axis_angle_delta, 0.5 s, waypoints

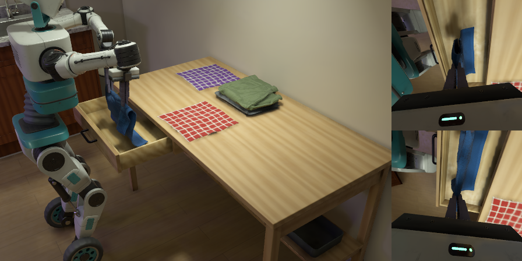R 309 -204 918, -13 -5 -99, 99 1 -13, 4. L 307 -32 919, -13 -18 -98, 99 1 -14, 4. Base. Camera -255 -1770 1771, 44 73 -53, 85 -53 -2

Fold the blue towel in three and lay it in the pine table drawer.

right position: -2.8 -0.1 -2.6; rotation: -0.04 1.00 -0.08 3.0; gripper: 0.2
left position: -2.8 0.0 -2.7; rotation: -0.11 0.96 -0.24 0.5; gripper: 0.2
base: -0.1 0.0 0.0
